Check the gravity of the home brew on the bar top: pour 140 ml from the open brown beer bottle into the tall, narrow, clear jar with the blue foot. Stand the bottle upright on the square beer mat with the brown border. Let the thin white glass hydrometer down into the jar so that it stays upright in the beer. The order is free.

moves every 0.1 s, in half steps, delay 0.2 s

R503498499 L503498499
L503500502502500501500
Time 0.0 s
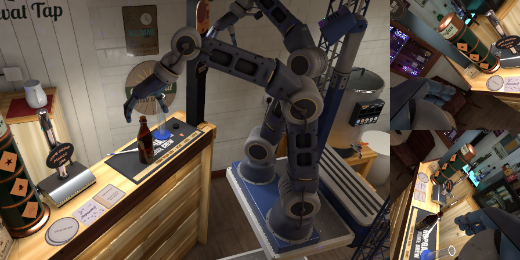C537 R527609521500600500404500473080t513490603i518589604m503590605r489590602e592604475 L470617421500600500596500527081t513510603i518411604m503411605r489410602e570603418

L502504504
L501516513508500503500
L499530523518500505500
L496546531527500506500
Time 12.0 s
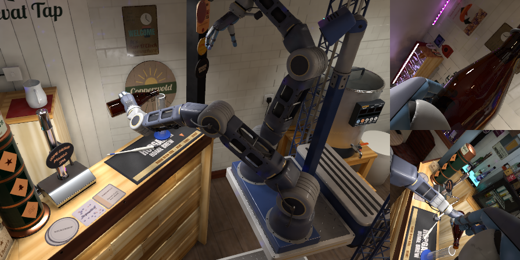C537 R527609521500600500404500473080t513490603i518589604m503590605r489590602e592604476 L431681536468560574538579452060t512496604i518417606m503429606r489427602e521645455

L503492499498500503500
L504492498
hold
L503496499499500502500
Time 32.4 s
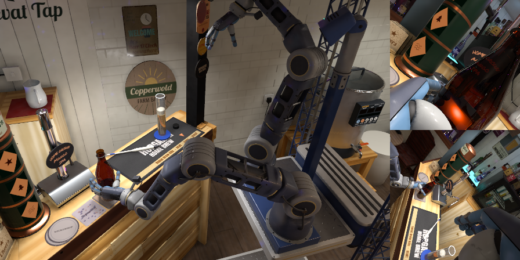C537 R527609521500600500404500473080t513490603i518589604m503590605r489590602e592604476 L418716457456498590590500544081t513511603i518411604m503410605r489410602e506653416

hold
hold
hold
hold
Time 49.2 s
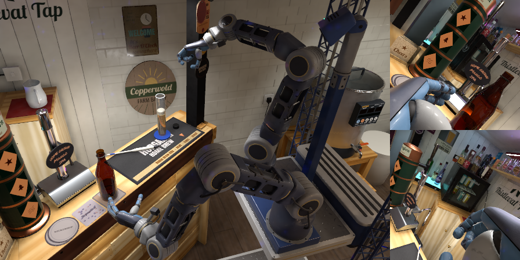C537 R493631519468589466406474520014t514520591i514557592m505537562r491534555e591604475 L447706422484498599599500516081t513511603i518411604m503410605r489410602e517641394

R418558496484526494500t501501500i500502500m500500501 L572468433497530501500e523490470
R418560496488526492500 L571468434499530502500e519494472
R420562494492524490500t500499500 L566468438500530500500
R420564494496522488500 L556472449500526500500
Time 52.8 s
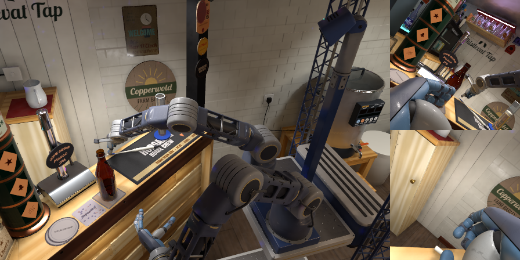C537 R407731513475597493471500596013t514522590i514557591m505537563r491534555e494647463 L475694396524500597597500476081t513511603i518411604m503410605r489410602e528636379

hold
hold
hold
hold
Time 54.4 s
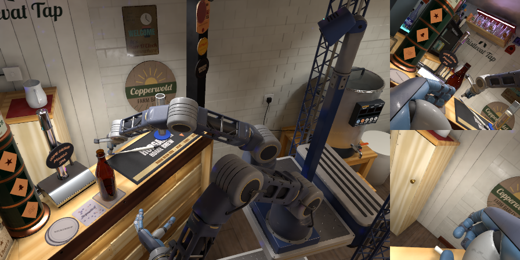C537 R407731513475597493471500596013t514522590i514557591m505537563r491534555e494647463 L475694396524500597597500476081t513511603i518411604m503410605r489410602e528636379

hold
hold
hold
hold
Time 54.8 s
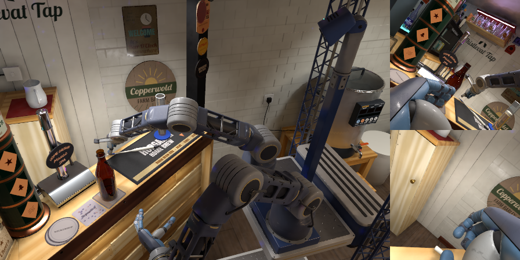C537 R407731513475597493471500596013t514522590i514557591m505537563r491534555e494647463 L475694396524500597597500476081t513511603i518411604m503410605r489410602e528636379

hold
hold
hold
hold
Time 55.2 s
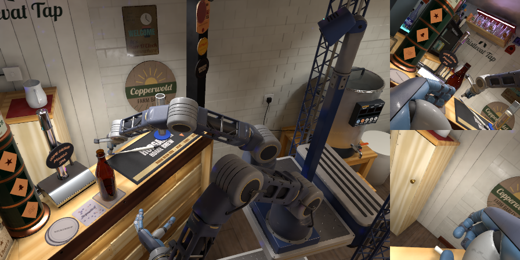C537 R407731513475597493471500596013t514522590i514557591m505537563r491534555e494647463 L475694396524500597597500476081t513511603i518411604m503410605r489410602e528636379

hold
hold
hold
hold
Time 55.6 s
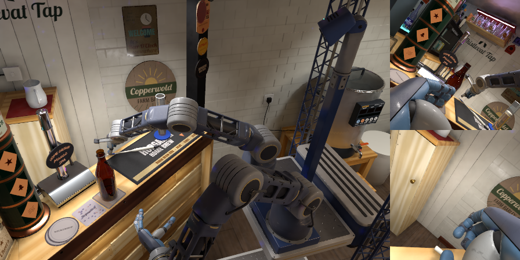C537 R407731513475597493471500596013t514522590i514557591m505537563r491534555e494647463 L475694396524500597597500476081t513511603i518411604m503410605r489410602e528636379

hold
hold
hold
hold
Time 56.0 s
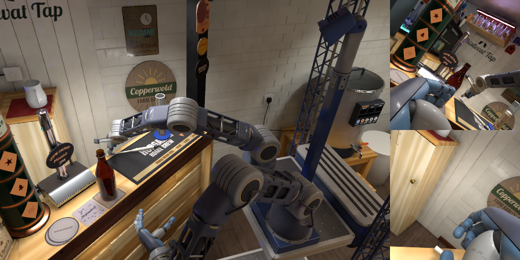C537 R407731513475597493471500596013t514522590i514557591m505537563r491534555e494647463 L475694396524500597597500476081t513511603i518411604m503410605r489410602e528636379

hold
hold
hold
hold
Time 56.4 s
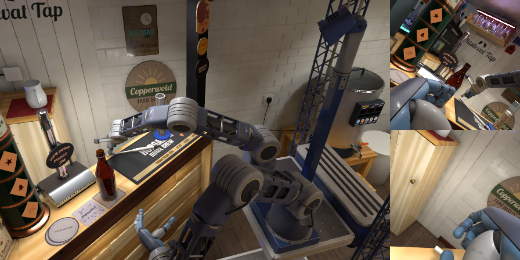C537 R407731513475597493471500596013t514522590i514557591m505537563r491534555e494647463 L475694396524500597597500476081t513511603i518411604m503410605r489410602e528636379

hold
hold
hold
hold
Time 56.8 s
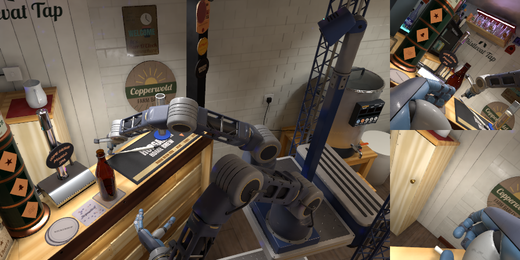C537 R407731513475597493471500596013t514522590i514557591m505537563r491534555e494647463 L475694396524500597597500476081t513511603i518411604m503410605r489410602e528636379

hold
hold
hold
hold
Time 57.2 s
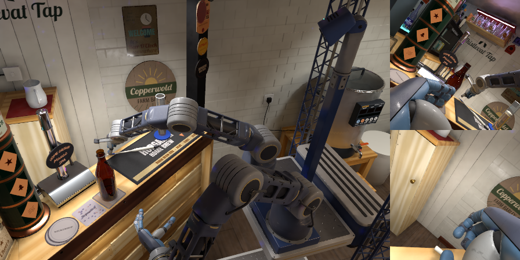C537 R407731513475597493471500596013t514522590i514557591m505537563r491534555e494647463 L475694396524500597597500476081t513511603i518411604m503410605r489410602e528636379

hold
hold
hold
hold
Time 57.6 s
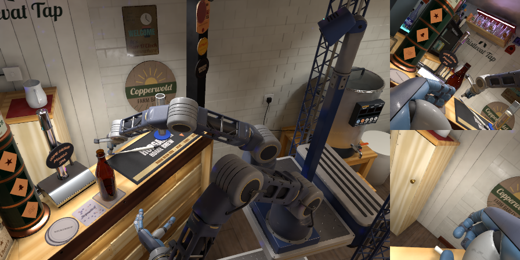C537 R407731513475597493471500596013t514522590i514557591m505537563r491534555e494647463 L475694396524500597597500476081t513511603i518411604m503410605r489410602e528636379

hold
hold
hold
hold
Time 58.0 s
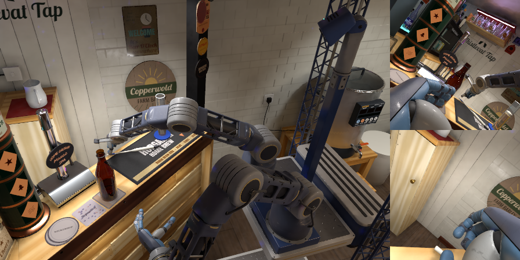C537 R407731513475597493471500596013t514522590i514557591m505537563r491534555e494647463 L475694396524500597597500476081t513511603i518411604m503410605r489410602e528636379

hold
hold
hold
hold
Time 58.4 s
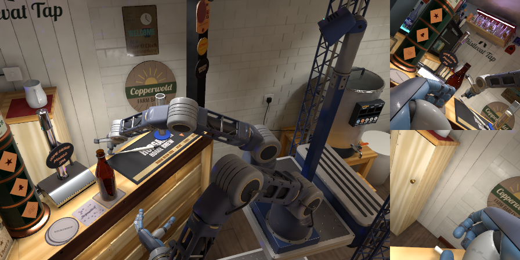C537 R407731513475597493471500596013t514522590i514557591m505537563r491534555e494647463 L475694396524500597597500476081t513511603i518411604m503410605r489410602e528636379

hold
hold
hold
hold
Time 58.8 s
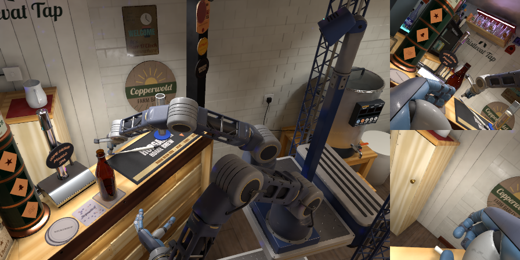C537 R407731513475597493471500596013t514522590i514557591m505537563r491534555e494647463 L475694396524500597597500476081t513511603i518411604m503410605r489410602e528636379

hold
hold
hold
hold
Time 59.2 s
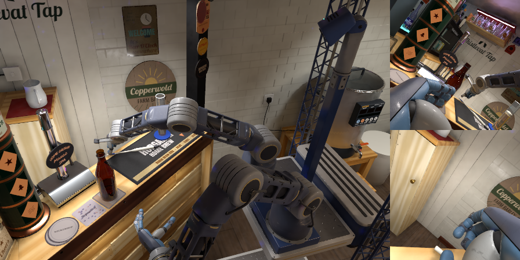C537 R407731513475597493471500596013t514522590i514557591m505537563r491534555e494647463 L475694396524500597597500476081t513511603i518411604m503410605r489410602e528636379

hold
hold
hold
hold
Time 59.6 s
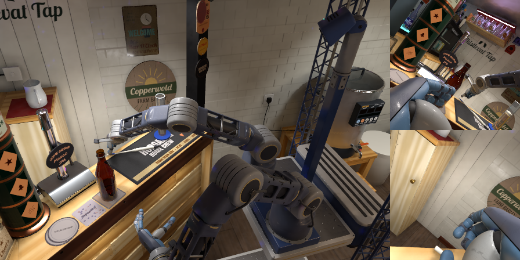C537 R407731513475597493471500596013t514522590i514557591m505537563r491534555e494647463 L475694396524500597597500476081t513511603i518411604m503410605r489410602e528636379

hold
hold
hold
hold
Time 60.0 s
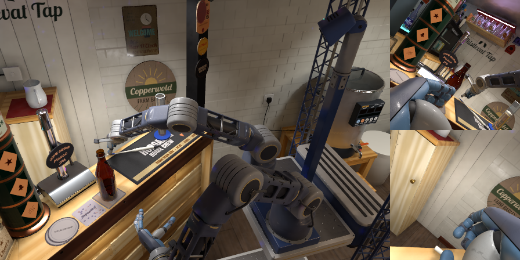C537 R407731513475597493471500596013t514522590i514557591m505537563r491534555e494647463 L475694396524500597597500476081t513511603i518411604m503410605r489410602e528636379

hold
hold
hold
hold
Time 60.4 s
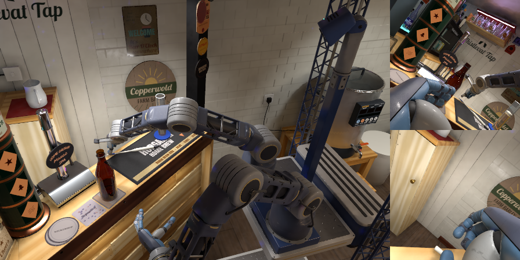C537 R407731513475597493471500596013t514522590i514557591m505537563r491534555e494647463 L475694396524500597597500476081t513511603i518411604m503410605r489410602e528636379

hold
hold
hold
hold
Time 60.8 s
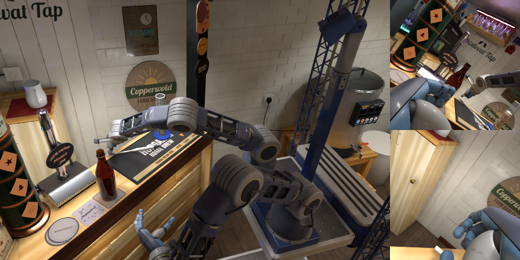C537 R407731513475597493471500596013t514522590i514557591m505537563r491534555e494647463 L475694396524500597597500476081t513511603i518411604m503410605r489410602e528636379

hold
hold
hold
hold
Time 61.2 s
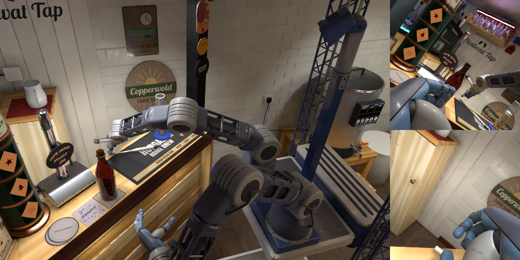C537 R407731513475597493471500596013t514522590i514557591m505537563r491534555e494647463 L475694396524500597597500476081t513511603i518411604m503410605r489410602e528636379

hold
hold
hold
hold
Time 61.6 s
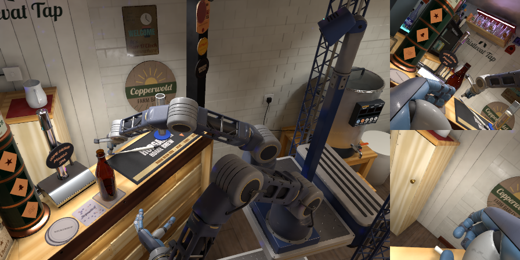C537 R407731513475597493471500596013t514522590i514557591m505537563r491534555e494647463 L475694396524500597597500476081t513511603i518411604m503410605r489410602e528636379

hold
hold
hold
hold
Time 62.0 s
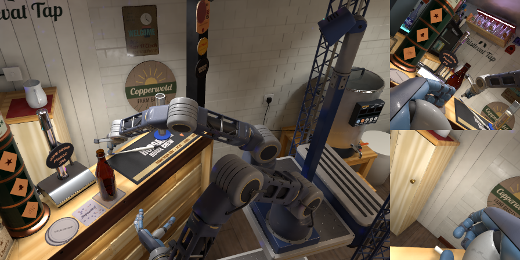C537 R407731513475597493471500596013t514522590i514557591m505537563r491534555e494647463 L475694396524500597597500476081t513511603i518411604m503410605r489410602e528636379

hold
hold
hold
hold
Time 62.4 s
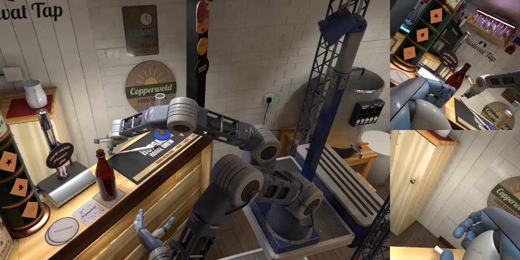C537 R407731513475597493471500596013t514522590i514557591m505537563r491534555e494647463 L475694396524500597597500476081t513511603i518411604m503410605r489410602e528636379

hold
hold
hold
hold
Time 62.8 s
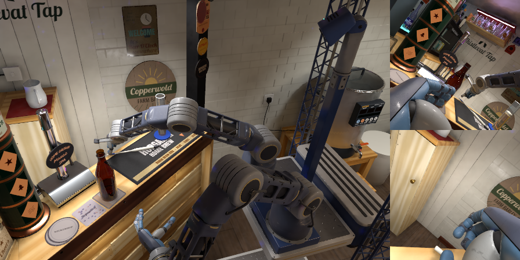C537 R407731513475597493471500596013t514522590i514557591m505537563r491534555e494647463 L475694396524500597597500476081t513511603i518411604m503410605r489410602e528636379

hold
hold
hold
hold
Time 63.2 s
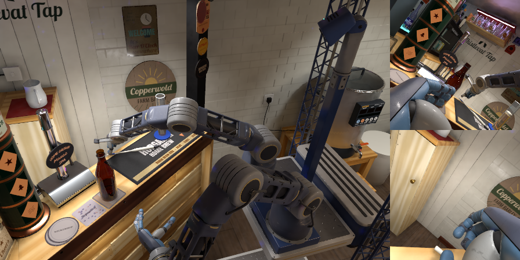C537 R407731513475597493471500596013t514522590i514557591m505537563r491534555e494647463 L475694396524500597597500476081t513511603i518411604m503410605r489410602e528636379

hold
hold
hold
hold
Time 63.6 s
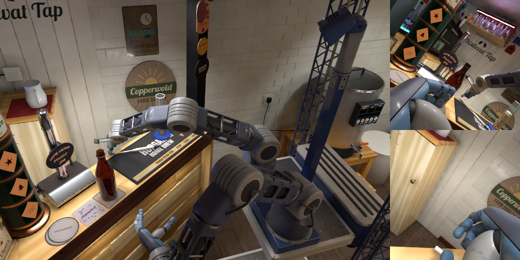C537 R407731513475597493471500596013t514522590i514557591m505537563r491534555e494647463 L475694396524500597597500476081t513511603i518411604m503410605r489410602e528636379

hold
hold
hold
hold
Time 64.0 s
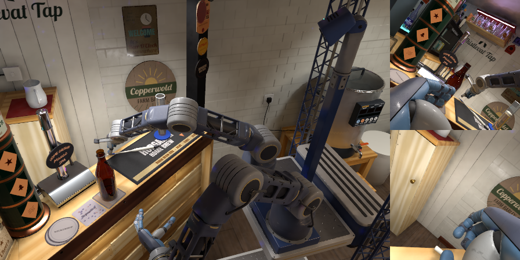C537 R407731513475597493471500596013t514522590i514557591m505537563r491534555e494647463 L475694396524500597597500476081t513511603i518411604m503410605r489410602e528636379

hold
hold
hold
hold
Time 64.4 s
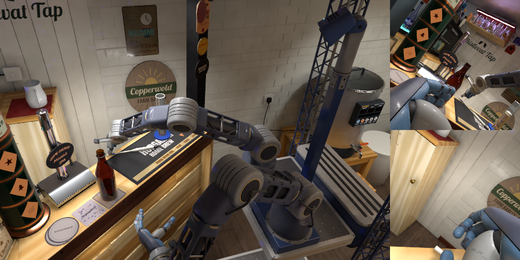C537 R407731513475597493471500596013t514522590i514557591m505537563r491534555e494647463 L475694396524500597597500476081t513511603i518411604m503410605r489410602e528636379

hold
hold
hold
hold
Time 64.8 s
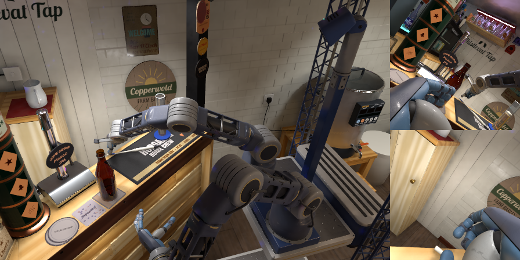C537 R407731513475597493471500596013t514522590i514557591m505537563r491534555e494647463 L475694396524500597597500476081t513511603i518411604m503410605r489410602e528636379

hold
hold
hold
hold
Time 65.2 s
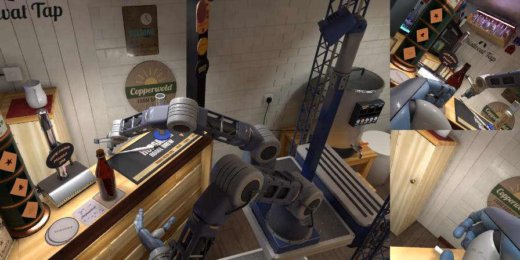C537 R407731513475597493471500596013t514522590i514557591m505537563r491534555e494647463 L475694396524500597597500476081t513511603i518411604m503410605r489410602e528636379

hold
hold
hold
hold
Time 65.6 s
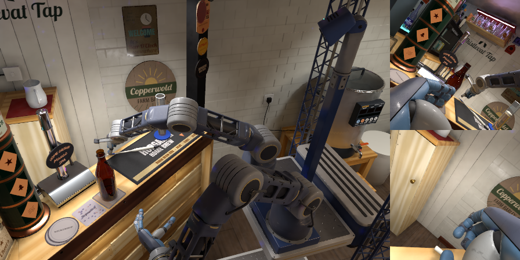C537 R407731513475597493471500596013t514522590i514557591m505537563r491534555e494647463 L475694396524500597597500476081t513511603i518411604m503410605r489410602e528636379

hold
hold
hold
hold
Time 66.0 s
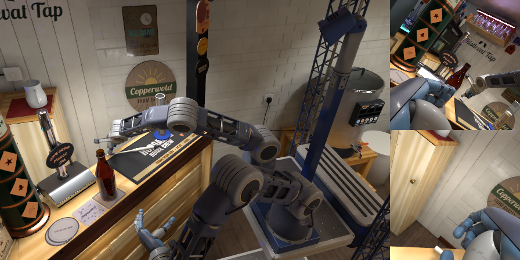C537 R407731513475597493471500596013t514522590i514557591m505537563r491534555e494647463 L475694396524500597597500476081t513511603i518411604m503410605r489410602e528636379

hold
hold
hold
hold
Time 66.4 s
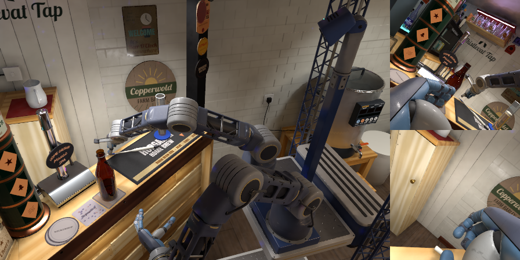C537 R407731513475597493471500596013t514522590i514557591m505537563r491534555e494647463 L475694396524500597597500476081t513511603i518411604m503410605r489410602e528636379

hold
hold
hold
hold
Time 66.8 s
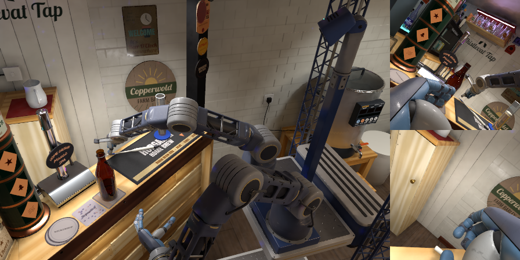C537 R407731513475597493471500596013t514522590i514557591m505537563r491534555e494647463 L475694396524500597597500476081t513511603i518411604m503410605r489410602e528636379

hold
hold
hold
hold
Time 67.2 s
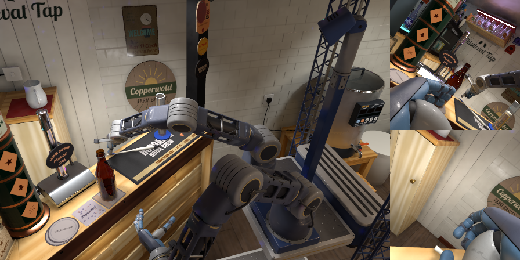C537 R407731513475597493471500596013t514522590i514557591m505537563r491534555e494647463 L475694396524500597597500476081t513511603i518411604m503410605r489410602e528636379

hold
hold
hold
hold
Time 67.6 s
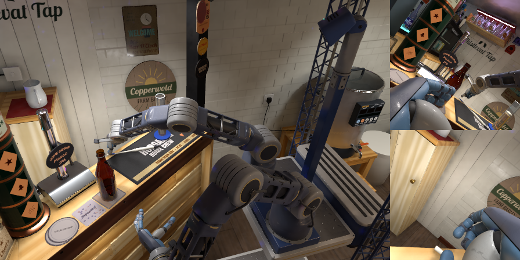C537 R407731513475597493471500596013t514522590i514557591m505537563r491534555e494647463 L475694396524500597597500476081t513511603i518411604m503410605r489410602e528636379

hold
R502500501
R502506501
R502518501
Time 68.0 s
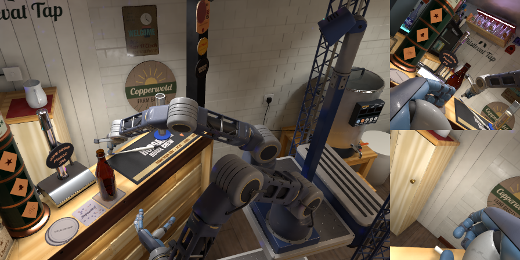C537 R407731513475597493471500596013t514522590i514557591m505537563r491534555e494647463 L475694396524500597597500476081t513511603i518411604m503410605r489410602e528636379

R502526501
R502526501
R502522501
R502512501
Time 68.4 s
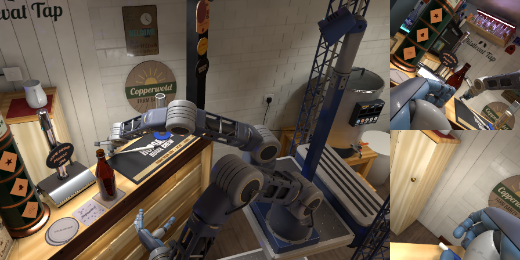C537 R407736514475597493472500596013t514522590i514557591m505537563r491534555e492649463 L475694396524500597597500476081t513511603i518411604m503410605r489410602e528636379

hold
R502500501
hold
hold
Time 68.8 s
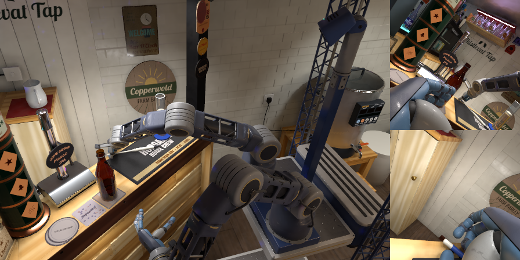C537 R407738514475597493471500596013t514522590i514557591m505537563r491534555e491651462 L475694396524500597597500476081t513511603i518411604m503410605r489410602e528636379

hold
hold
hold
hold
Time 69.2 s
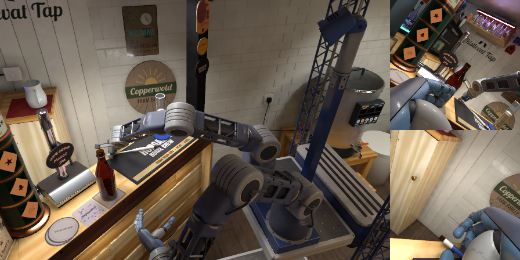C537 R407739514475597493471500596013t514522590i514557591m505537563r491534555e491651462 L475694396524500597597500476081t513511603i518411604m503410605r489410602e528636379

hold
hold
hold
hold
